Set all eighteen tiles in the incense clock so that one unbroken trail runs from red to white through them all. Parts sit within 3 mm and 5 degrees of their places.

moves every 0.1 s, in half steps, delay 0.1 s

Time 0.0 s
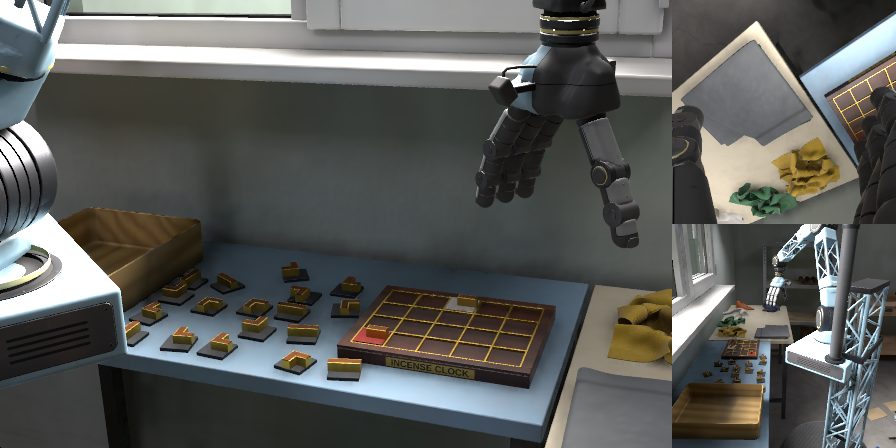C519 R559577485500600500449500586152t500408676i530590678m500590678r470590678e458454467

hold
Ri500503499r500503499
Ri500513494r500513494
Ri500521490r500521490
Ri500528482r500528482
Ri500521485r500521485
Ri500512490r500512490
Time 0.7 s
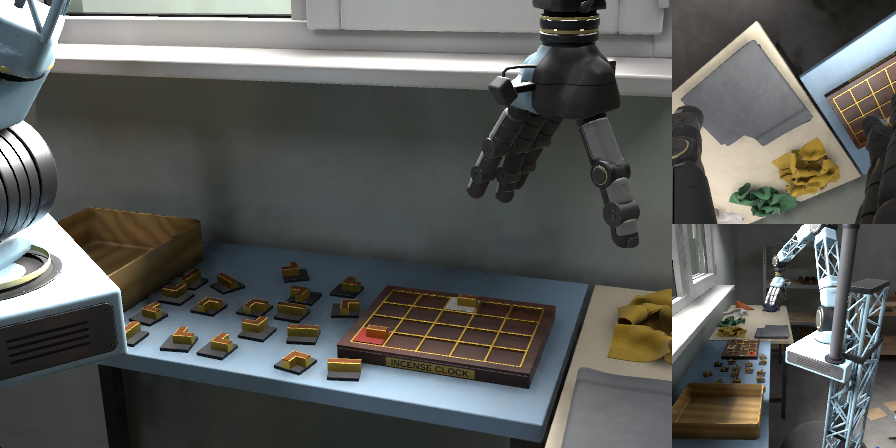C519 R559577485500600500449500586152t500408676i530611668m500590678r470611668e458454467

hold
Ri500508494r500508494
Ri500507494r500507494
Rt500504500m500497500
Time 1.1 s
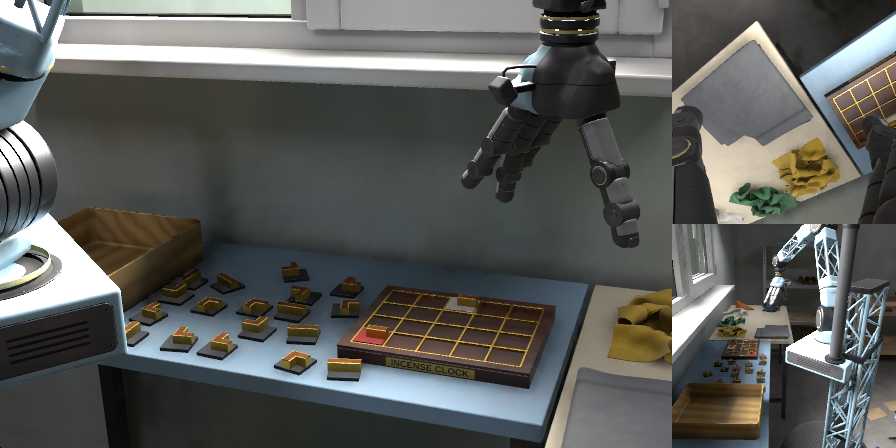C519 R559576485500600500449500586152t500407676i530619662m500590678r470619662e458454467

Rt500507500m500493500
Rt500510500m500490500
Rt500511500m500489500
Rt500510499m500489499
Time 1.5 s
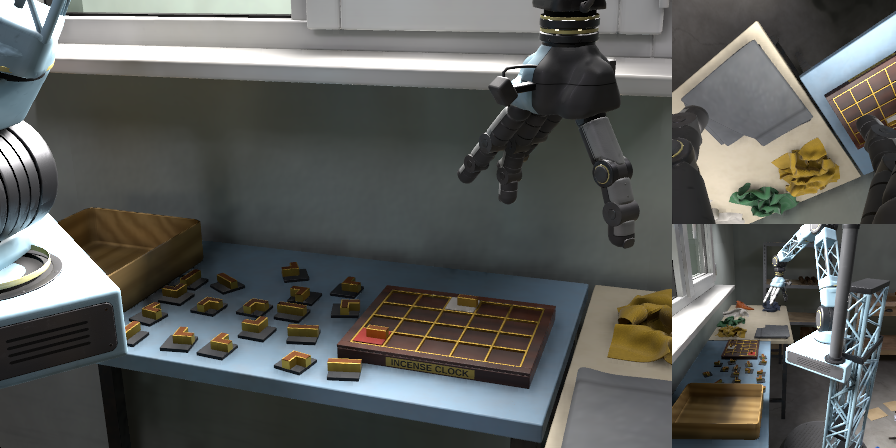C519 R559576485500600500449500586146t500414676i530625657m500583679r470625657e458454467

Rt500508499m500489499
Rt500507499m500490499
Rt500506500m500490500
Rt500507500m500489500
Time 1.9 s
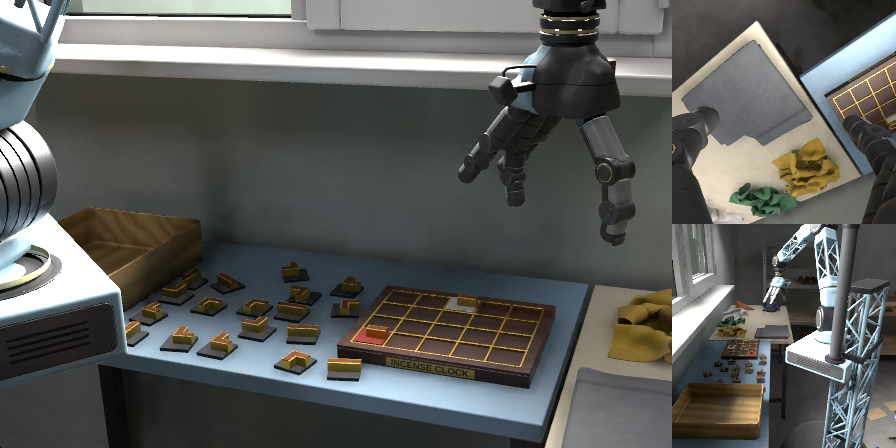C519 R559576485500600500449500586122t500425676i530625657m500569678r470625657e458454467

Rt500507500m500488500
Rt500508500m500488500e503494499
Rt500509500m500488500
R500502500t500509500m500488500e508486498
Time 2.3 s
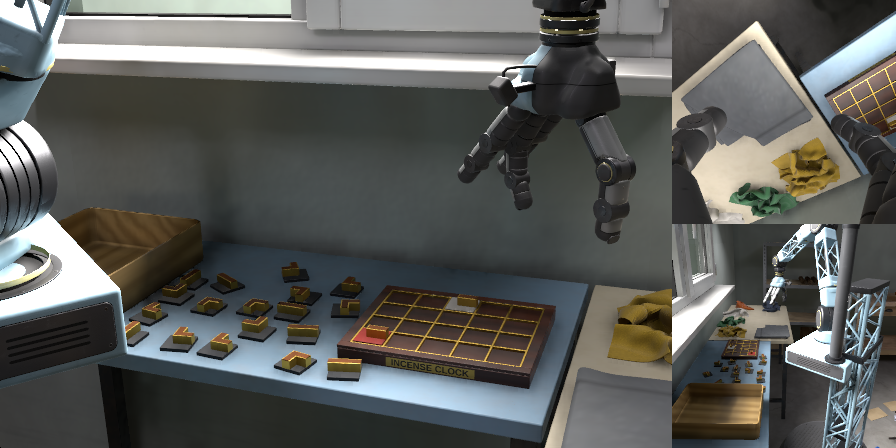C519 R559576485500600500449500586101t500432676i530625657m500556678r470625657e458453467

Rt500509500m500488500e511484497
Rt500509500m500488500e513478498
Rt500509500m500488500e514480496
Rt500510500m500488500e515476497
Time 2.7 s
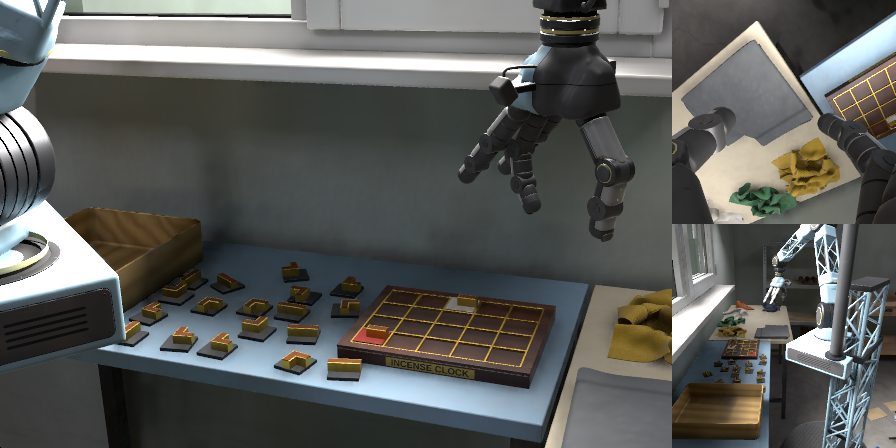C519 R559577485500600500449500586078t500441676i530625657m500543678r470625657e460450466

Rt500509500m500488500e515474497
Rt500510500m500495500e518472497
Rt500511500m500496500e521472496
Rt500512500m500497500e521470496
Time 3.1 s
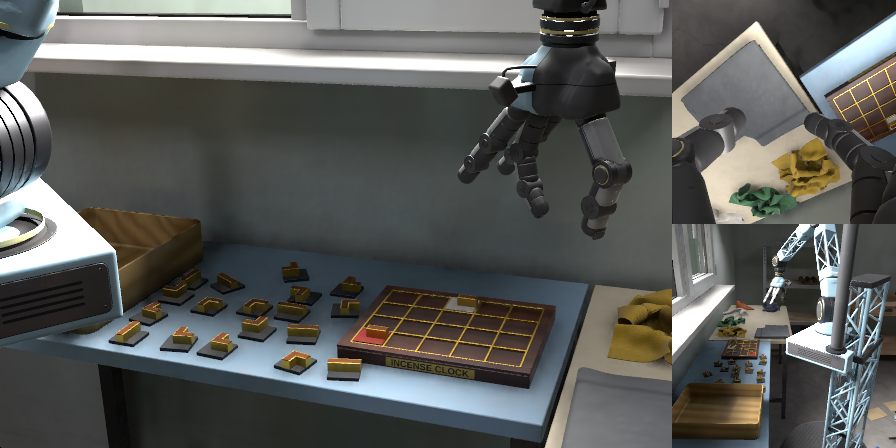C519 R559577485500600500449500586055t500451676i530625657m500530678r470625657e464445466

Rt500512500e520470498
Rt500512500e522472499
Rt500501500m500498500e522472499
Rt500503499i500498501m500493499r500498501e522472499
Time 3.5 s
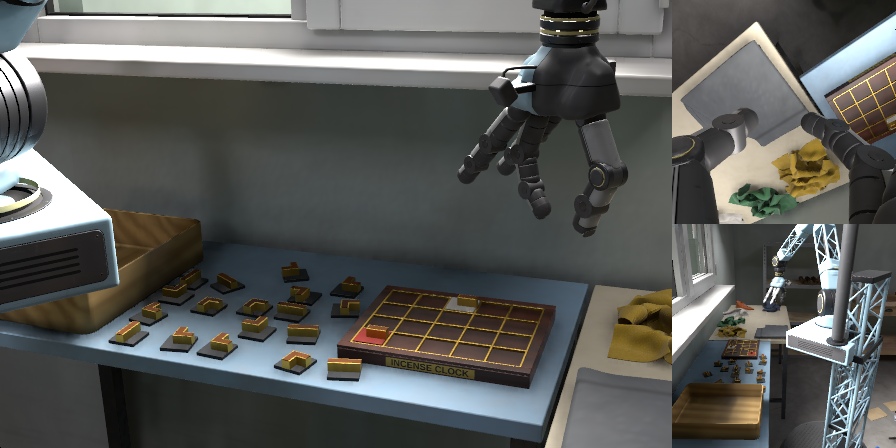C519 R559577485500600500449500586040t500464676i530625657m500527678r470625657e468439465

Rt500502500i500500499m500500501r500500499e523474497
Rt500506500i500501499r500501499e523474497
Rm500503501e522474499
Rt500501500m500500499e522474499
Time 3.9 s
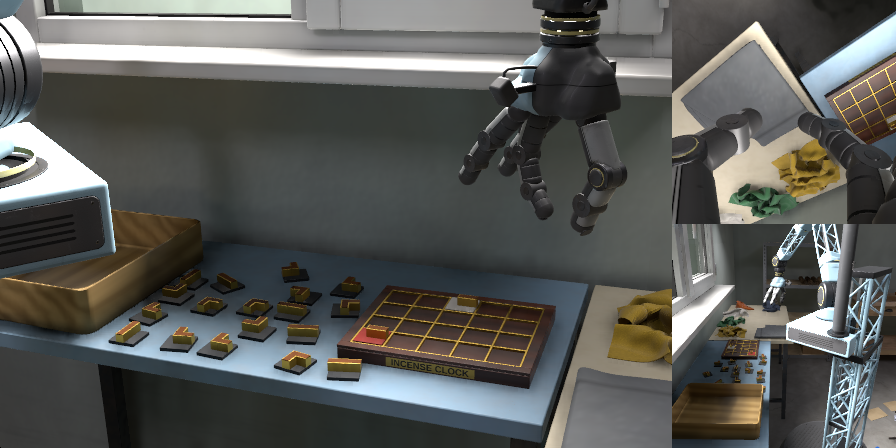C519 R559577485500600500449500586035t500467676i530624657m500525678r470624657e473433464

Rt500503500m500500499e522474499
Rt500502500e523474500
Re521478501
Re516482500
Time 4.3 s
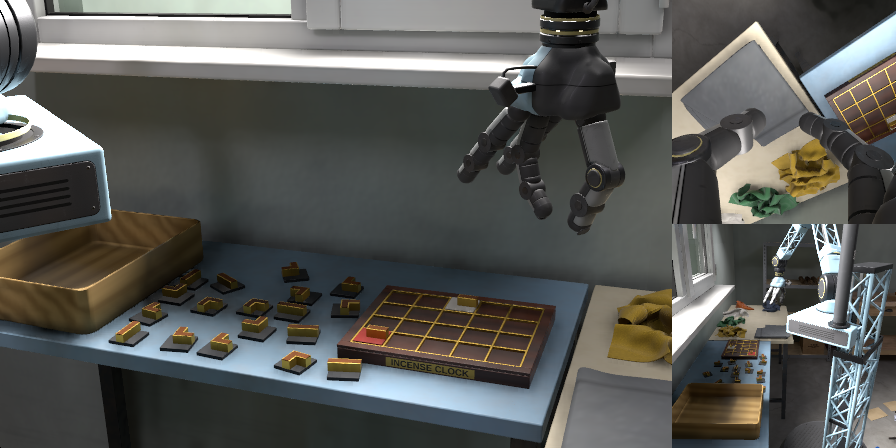C519 R559577485500600500449500586032t500470676i530625656m500525678r470625656e478427464

Re513486501
R500498500e511486502
Re509488501
hold
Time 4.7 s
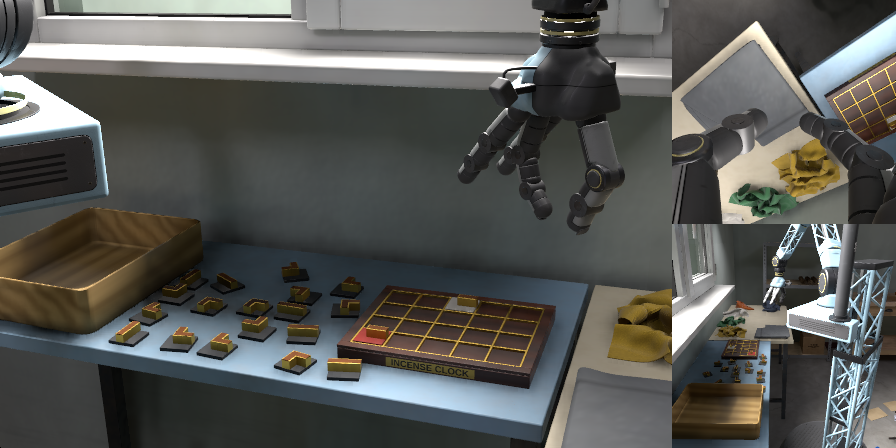C519 R559577485500600500449500586031t500471676i530625657m500526678r470625657e481424465

R500498500
hold
hold
hold
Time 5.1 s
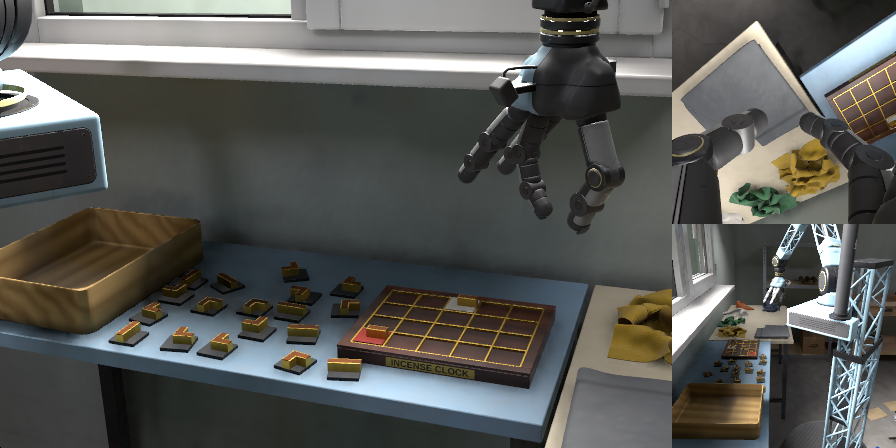C519 R559577485500600500449500586031t500471676i530625657m500526678r470625657e482423465

R490504506500504500500
R475510515500510500500
R459518527500516500500
R445524537500524500500
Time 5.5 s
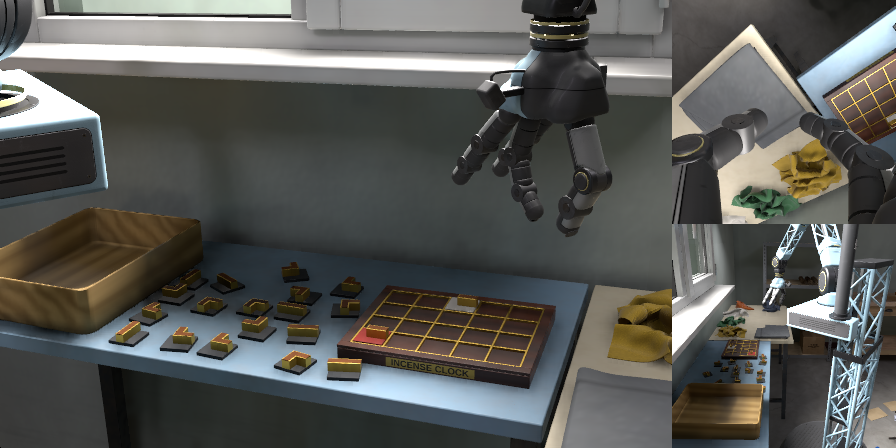C519 R555578487500600500453500588031t500471676i530625657m500526678r470625657e481423466

R426534551500534500500
R411540561499540502500
R401544565499542502500
R401544565499544502500
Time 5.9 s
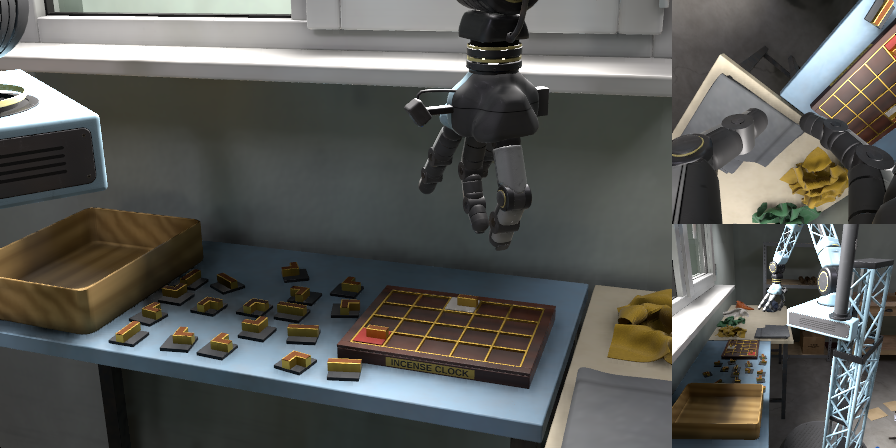C519 R539586498500600500478500597031t500471676i530625657m500526678r470625657e479420476

R404546564500544500500
R404546564500542500500
R404548564499542502500
R405550563499542502500
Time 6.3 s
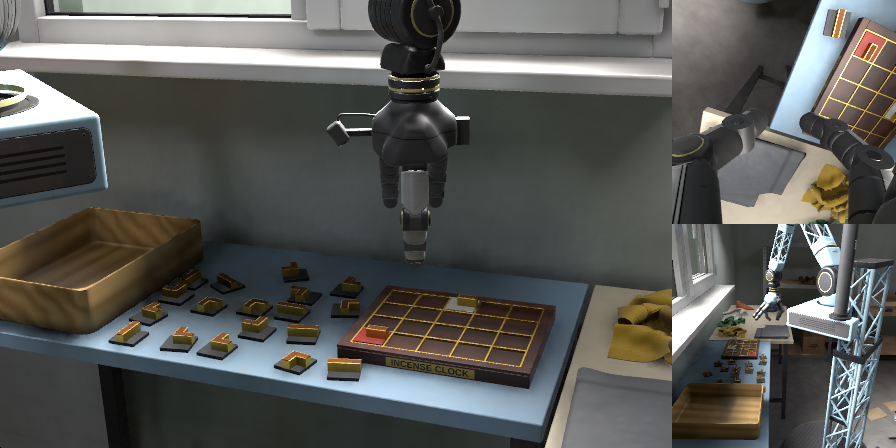C519 R518596512500600500510500599031t500471676i530625657m500526678r470625657e478420493

R405550563499542502500
R405550563499542502500
R404550564500544500500
R405550563500544500500
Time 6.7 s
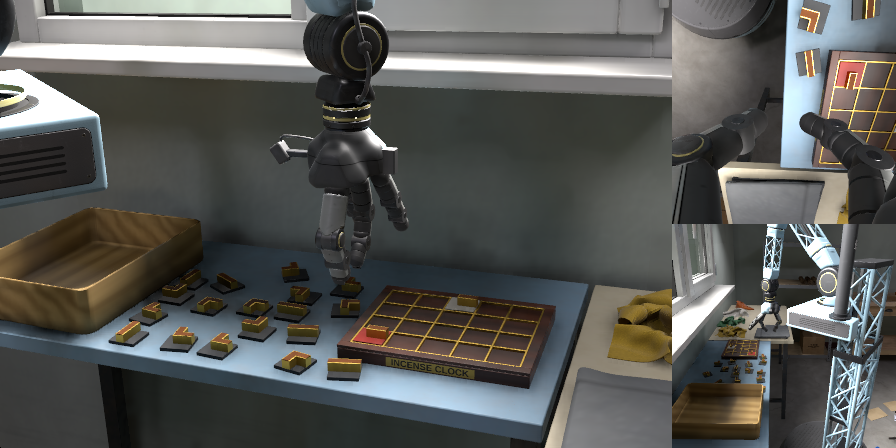C519 R498607525499600499541501591031t500471676i530625657m500526678r470625657e477424513

R405550563500542500500
R405550563501542503500
R405552562501542503500
R406554561500542500500
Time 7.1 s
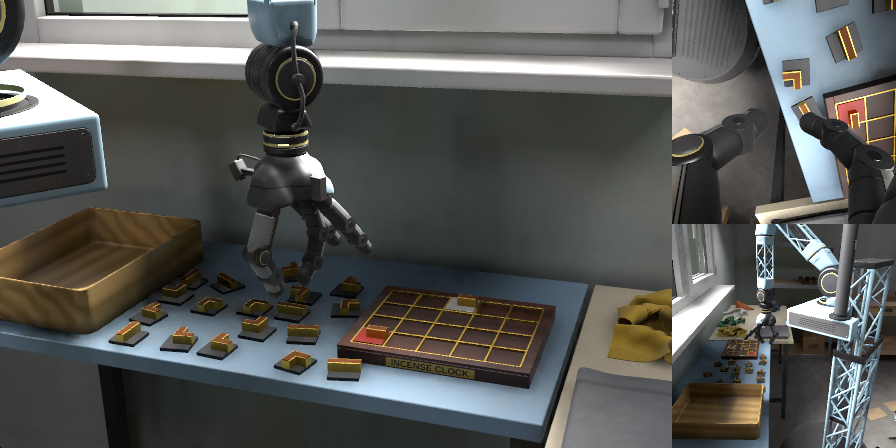C519 R478618539498600499569502573031t500471676i530625657m500526678r470625657e475432533

R406554561500542500500e500556579
R408552562500542500500e502558571
R421546551500536500500
R435536543502528501500
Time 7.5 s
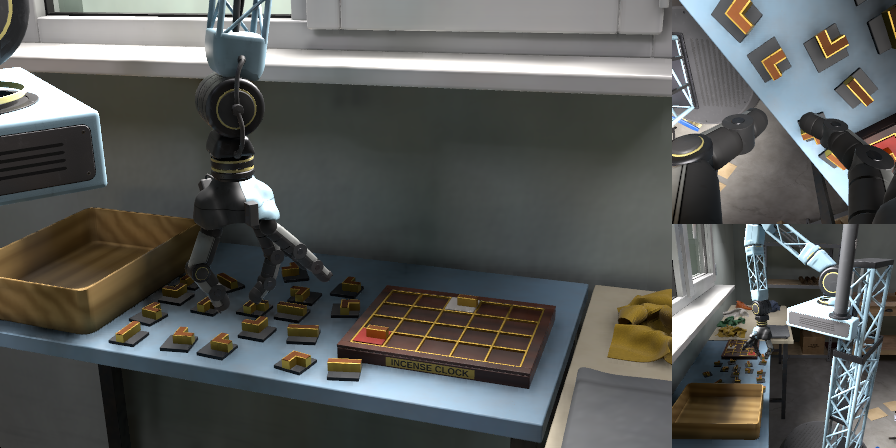C519 R458630552498600499588502548031t500472676i530625657m500526678r470625657e474444551

R454524531502520501500
R473516519502514501500
R486508508
R496502502
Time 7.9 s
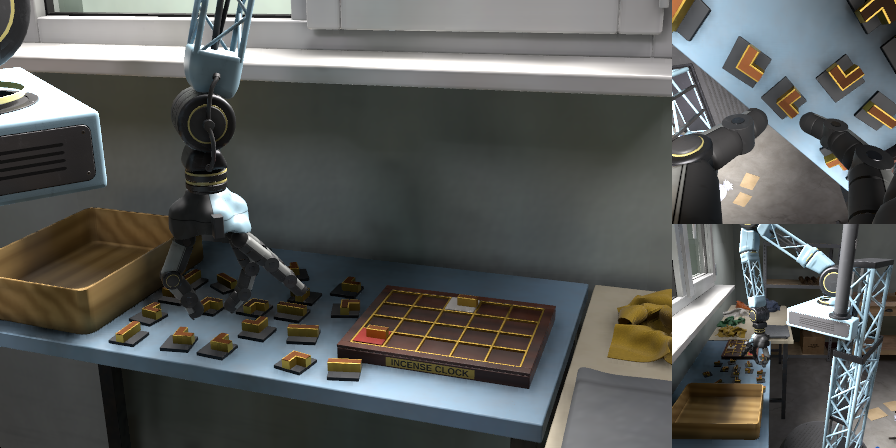C519 R449635558498600499594502535031t500471676i530625657m500526678r470625657e473452559

hold
hold
R501502498
R501506498
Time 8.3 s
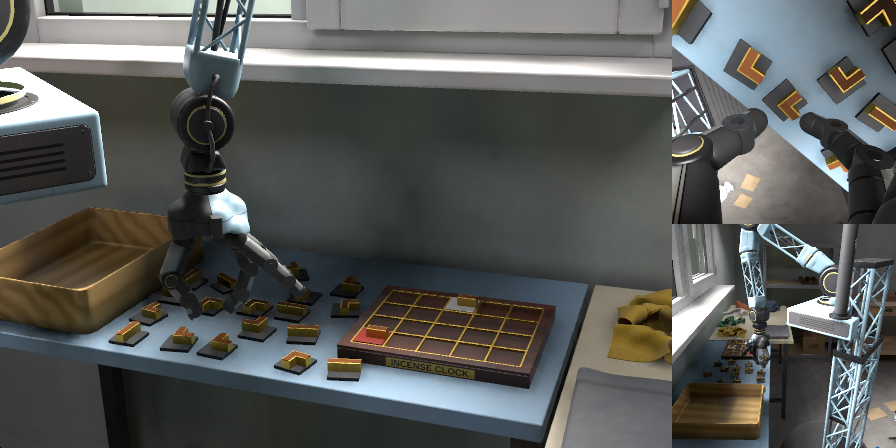C519 R449635558498600499594502535031t500471676i530625657m500526678r470625657e474452559

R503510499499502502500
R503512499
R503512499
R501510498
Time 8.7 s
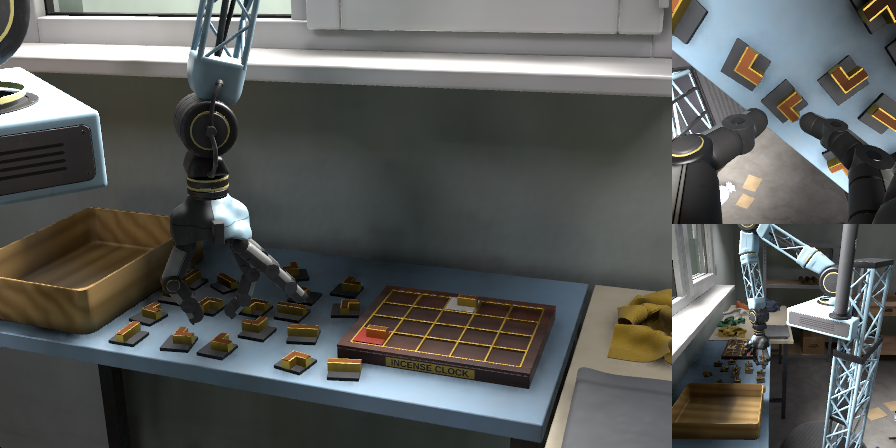C519 R450637557497600499594503534031t500471676i530625657m500526678r470625657e475454559

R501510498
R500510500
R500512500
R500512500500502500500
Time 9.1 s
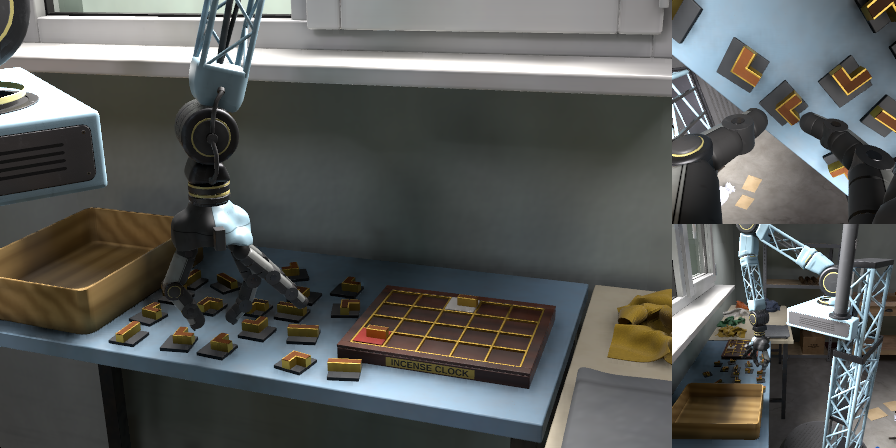C519 R450639557497600499594503534031t500471676i530625657m500526678r470625657e477457559

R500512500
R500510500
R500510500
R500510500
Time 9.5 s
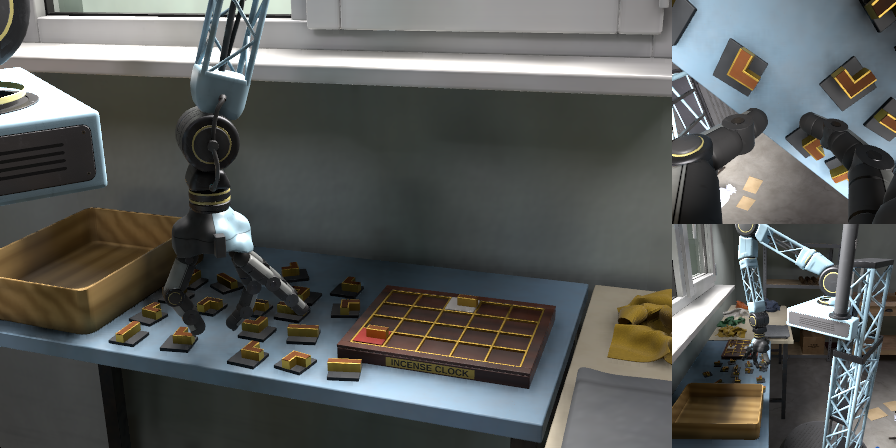C519 R450642557497600499594503534031t500471676i530625657m500526678r470625657e479460560

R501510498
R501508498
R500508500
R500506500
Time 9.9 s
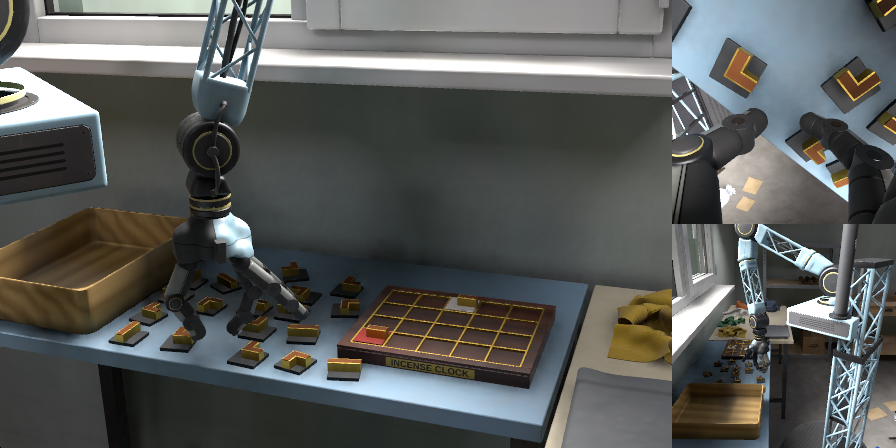C519 R450644557497600499594503534031t500471676i530625657m500526678r470625657e480462560

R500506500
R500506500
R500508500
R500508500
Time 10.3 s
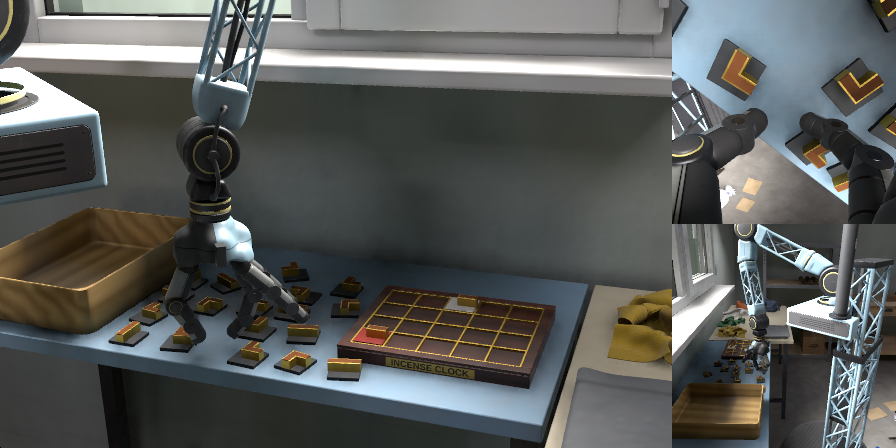C519 R450645557497600499594503534031t500471676i530625657m500526678r470625657e481464561

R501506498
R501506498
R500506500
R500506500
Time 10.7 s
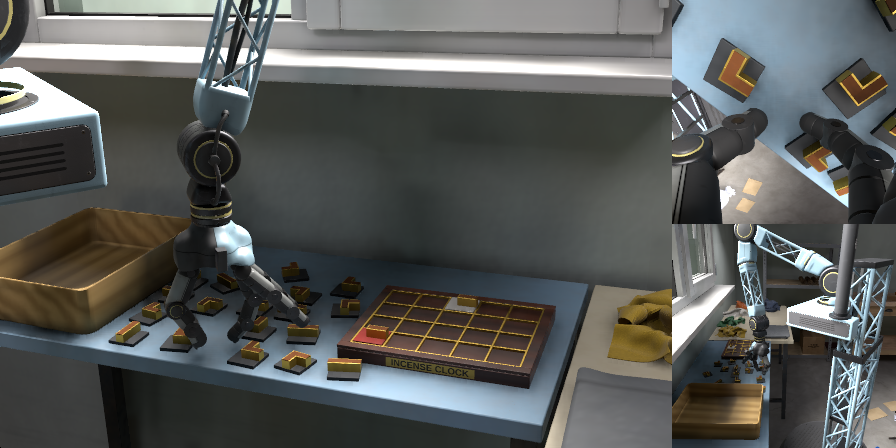C519 R450647557497600499594503534031t500471676i530625657m500526678r470625657e482466561

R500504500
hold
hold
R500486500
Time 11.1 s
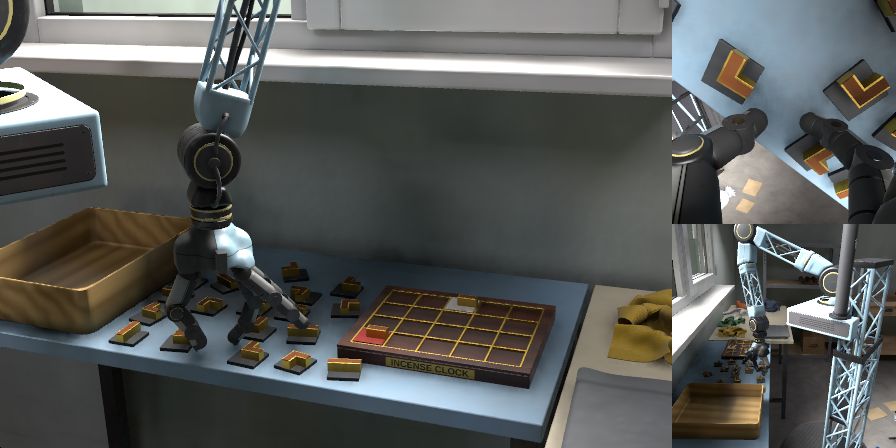C519 R450648557497600499594503534031t500471676i530625657m500526678r470625657e482467561

R500472500500498500500
R501460498501488498500
R502458497503474499500m500501501
R506470497504452500500
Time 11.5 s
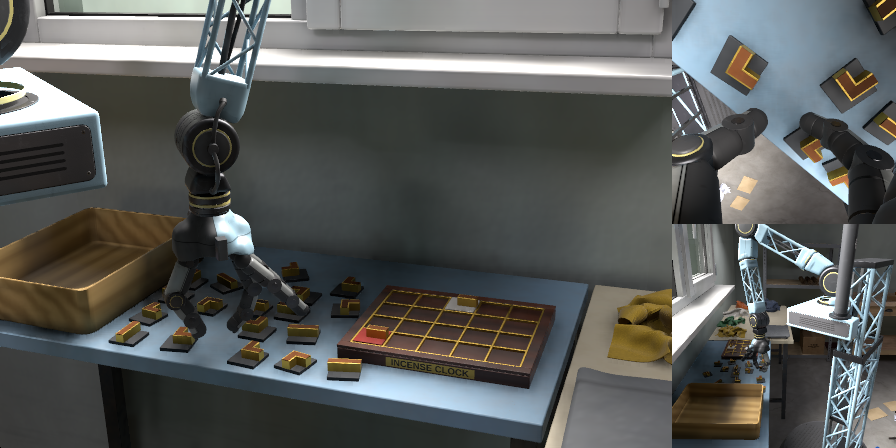C519 R450641557498600500592502539031t500471676i530625657m500526678r470625657e479461560

R509486493504434500500
R511496493505428499500
R510498494505428499500
R511498493505426499500
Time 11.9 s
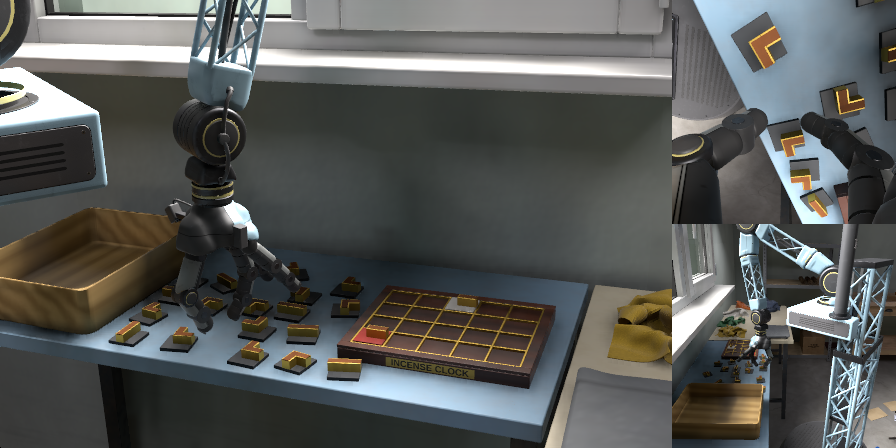C519 R452638556498600502564500577032t500471676i530625657m500527678r470625657e476456560

R509500493506426497500
R509500493506428497500
R509500493506428497500
R511500493506428494500
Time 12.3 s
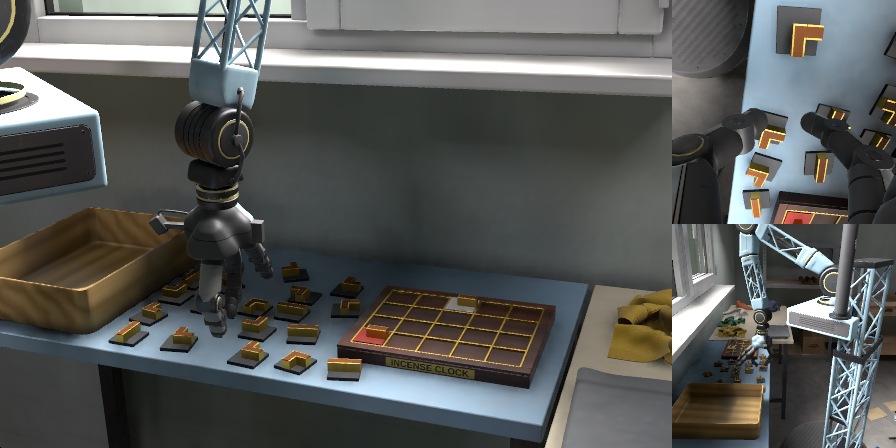C519 R454638555497600506513495599032t500471676i530625657m500527678r470625657e474455561

R511500493506428494500
R510500494506428494500
R510500494507428492500e486502512
R511500493507428492500e484504516
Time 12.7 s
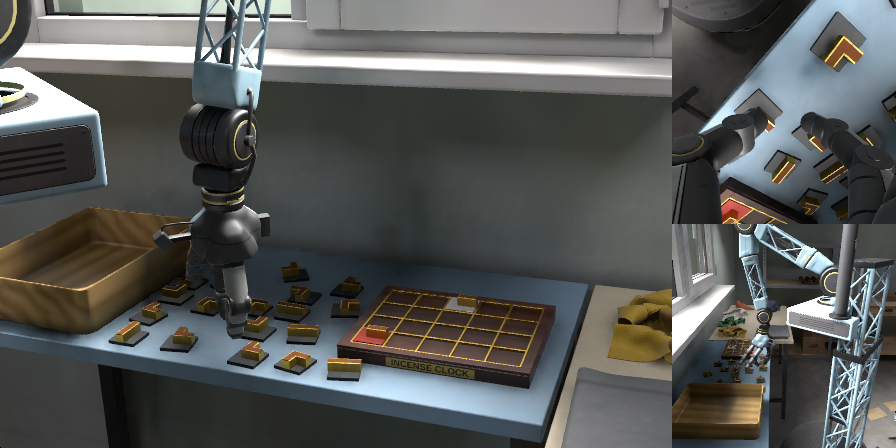C519 R456638554497600509459491591032t500471676i530625657m500527678r470625657e471455563

R511500493507428492500e478504522
R509500493505428491500e472506528
R509502493506428490500e467510532
R510502494506428490500
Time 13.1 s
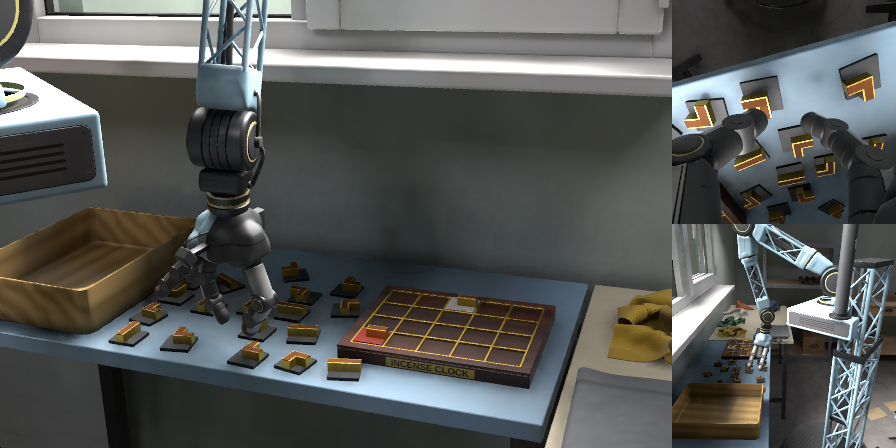C519 R458638552497599512418491556032t500471676i530625657m500527678r470625657e467456567

R509502493506428490500
R509500493506428490500
R510500492504430489500
R509502493504440489500
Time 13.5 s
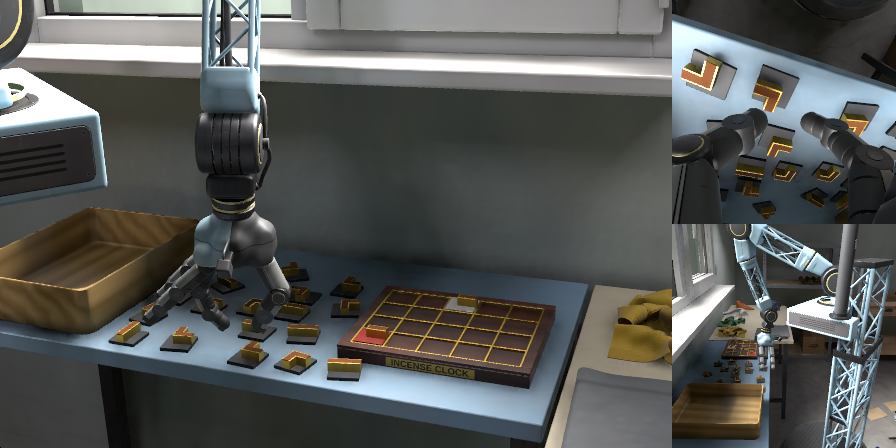C519 R461638551497599515400496504032t500471676i530625657m500527678r470625657e460459574

R508502495505452491500
R505502496504466493500
R504500498501478494500
R501500498500490496500
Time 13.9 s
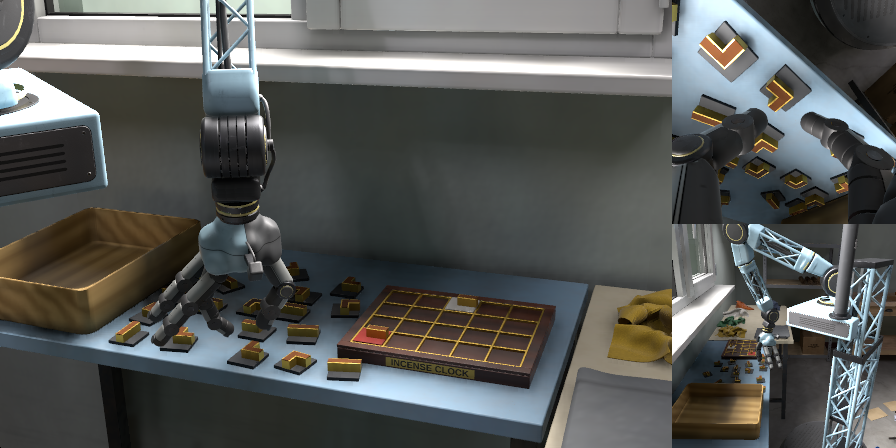C519 R462639550497598518404502472032t500471676i530625657m500527678r470625657e453463580

R500500500
hold
hold
R500500500
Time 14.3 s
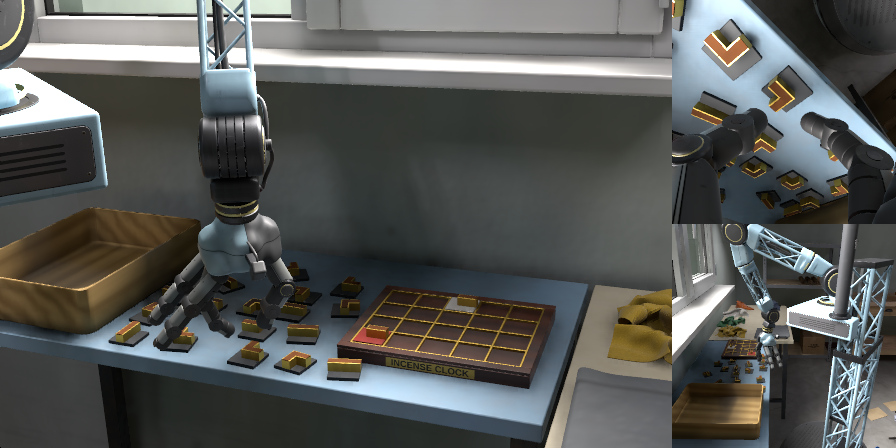C519 R462639550498598517405504469032t500471676i530625657m500527679r470625657e451464582

R502500497
R505502491499498502500
R504504489
R505506491
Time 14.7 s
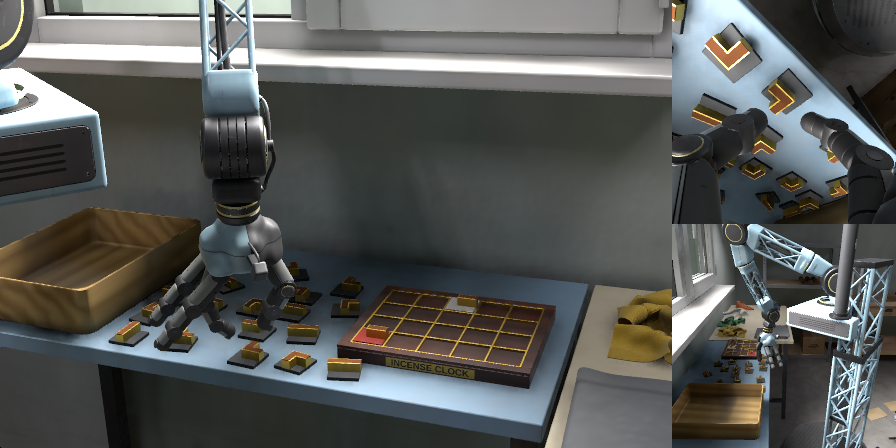C519 R463639549497599517405503468032t500471676i530625657m500527678r470625657e452464582

R504508493
R503508495
R502510497
R500512500
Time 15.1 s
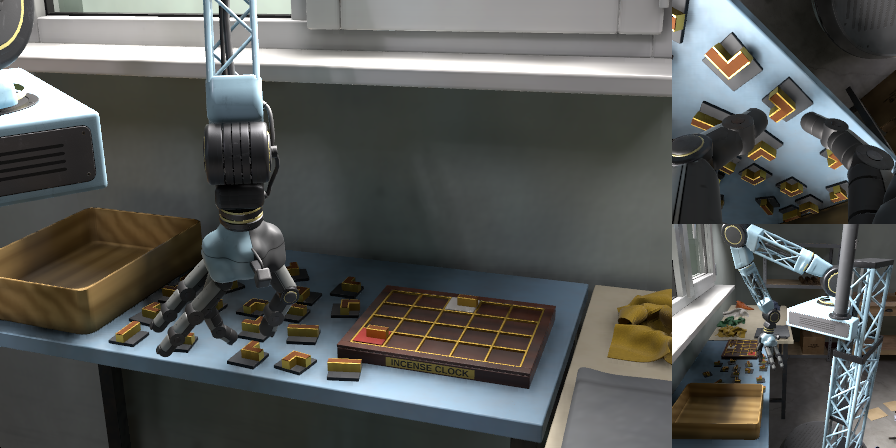C519 R463641548497599517405503468032t500471676i530625657m500527678r470625657e454467582

R500512500
R500510500
R500508500
R500508500
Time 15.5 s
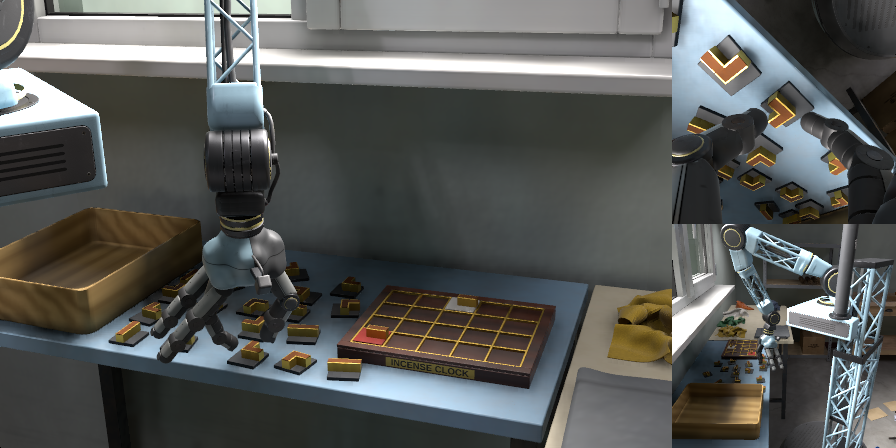C519 R463643548497599517405503468032t500471676i530625657m500527678r470625657e454470583

R500508500
R500508500
R500506500
R500506500
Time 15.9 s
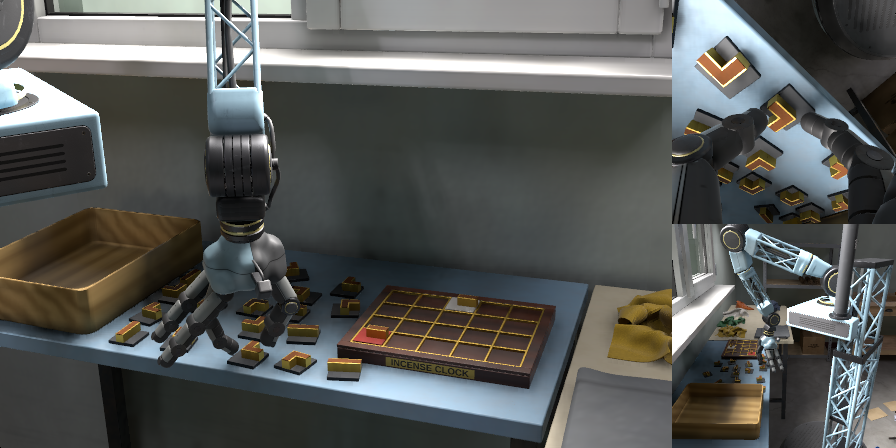C519 R463645548497599517405503468032t500471676i530625657m500527679r470625657e455472584

R500506500
R498506499
R498506499
R500508500
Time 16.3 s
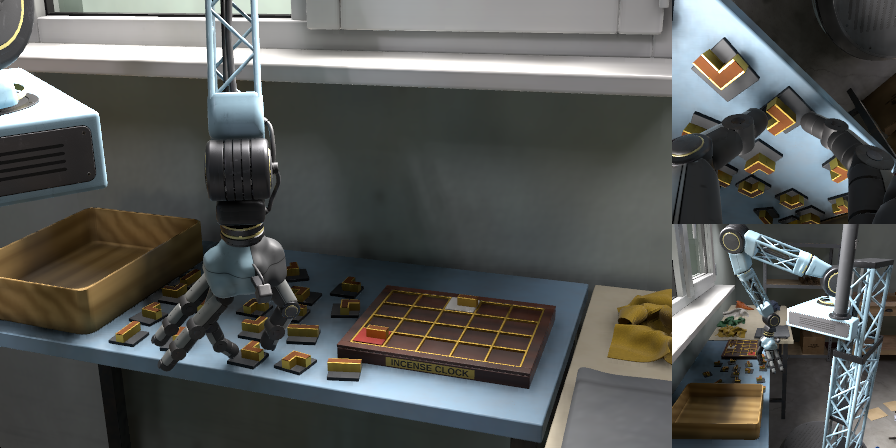C519 R463646548497599517405503468032t500471676i530625657m500527678r470625657e455473584

R500508500
R500506500
R500500500
Rm500501500
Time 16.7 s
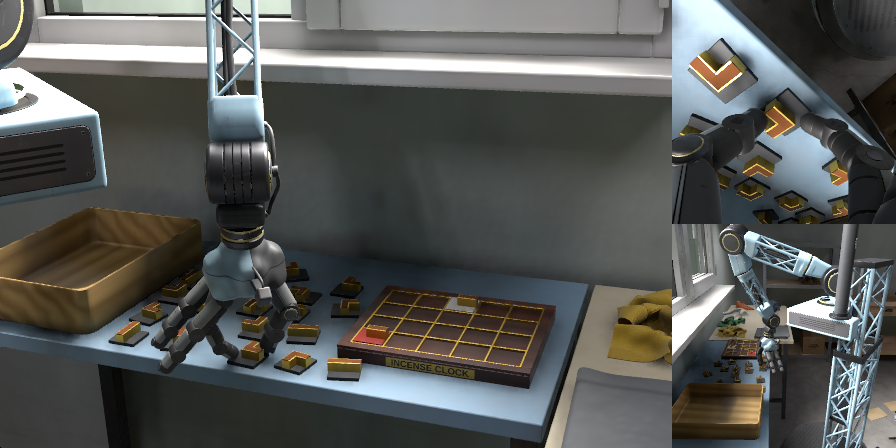C519 R463647548497599517405503468031t500471676i530625657m500526678r470625657e455475585

hold
hold
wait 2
Rt500503500m500498500
Rt500505500m500495500
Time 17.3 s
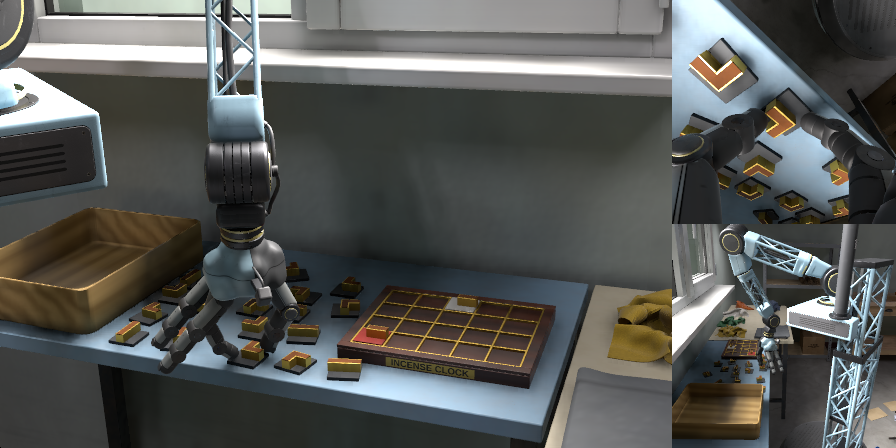C519 R463647548497599517405503468032t500471676i530625657m500527678r470625657e455474585

Rt500505500
Rt500505500m500495500
Rt500505500m500495500
Rt500505500m500495500
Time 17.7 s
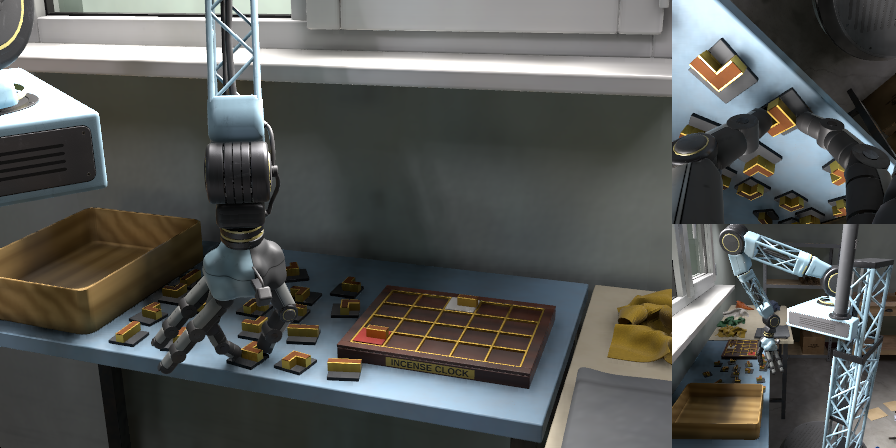C519 R463647548497599517405503468023t500476676i530625657m500522678r470625657e455475585

Rt500503499i500499501m500497499r500499501
Rt500506498i500495504m500491497r500495504
Rt500509496i500493506m500486494r500493506
Rt500508497i500493506m500488495r500493506
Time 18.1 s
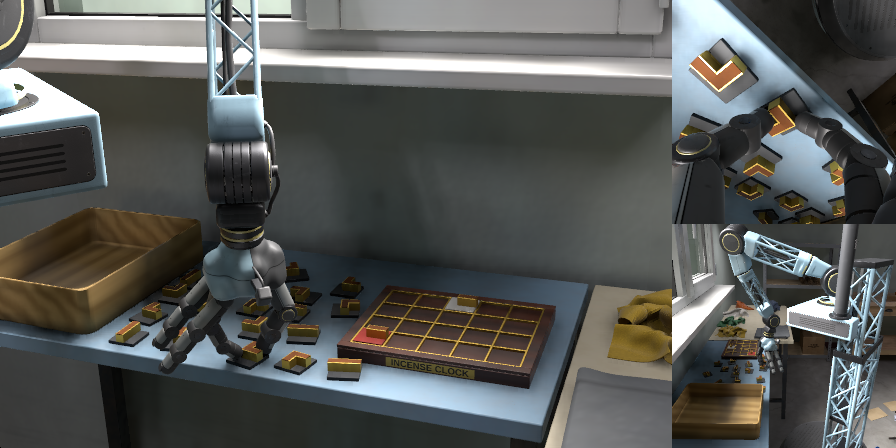C519 R463647548497599517405503468018t500479676i530622659m500520678r470622659e455474585

Rt500505498i500492506m500494498r500492506
Rt500503499i500492506m500498500r500492506
Ri500492506r500492506
Ri500492505m500497499r500492505
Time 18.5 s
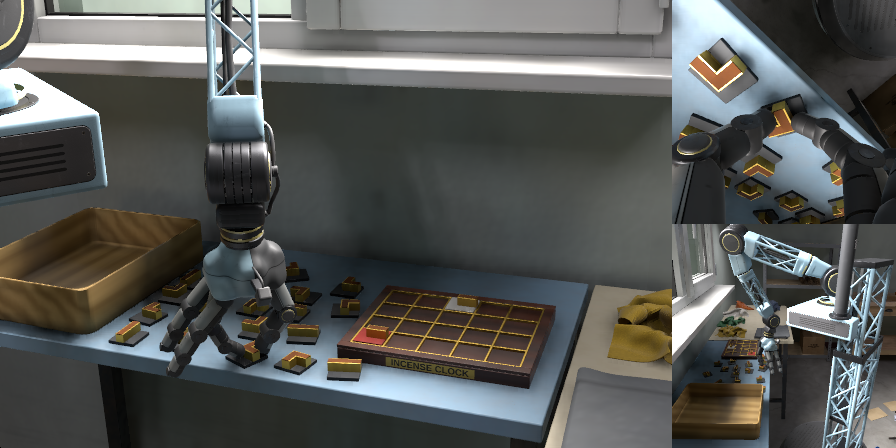C519 R463647548497599517405503468014t500480675i530613666m500518677r470613666e455475585

Ri500493504m500496499r500493504
hold
Ri500495502r500495502
Rt500502499i500498501m500498499r500498501
Rt500501500i500501499m500499500r500501499
Rt500499500i500503499m500501500r500503499
Ri500503499r500503499
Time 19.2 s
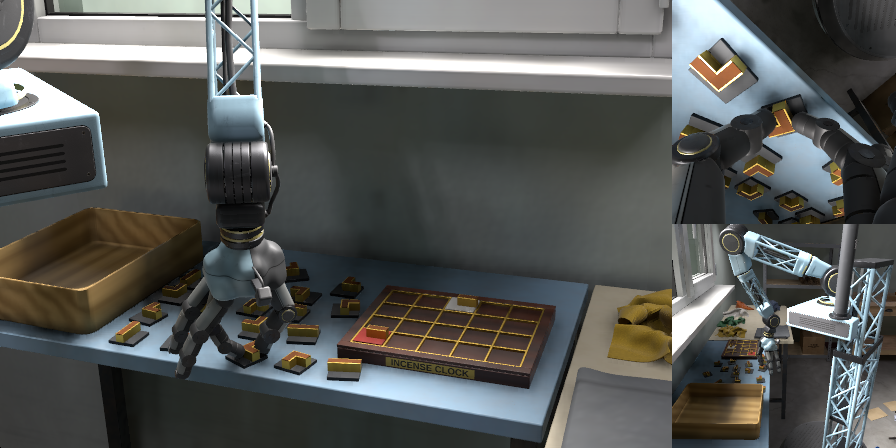C519 R463647548497599517405503468015t500480675i530604671m500518677r470604671e455475585

Rt500498500m500501500
Rt500498500m500502500
Rt500495500m500504500
Rt500493500i500508495m500506500r500508495
Ri500512491m500506500r500512491
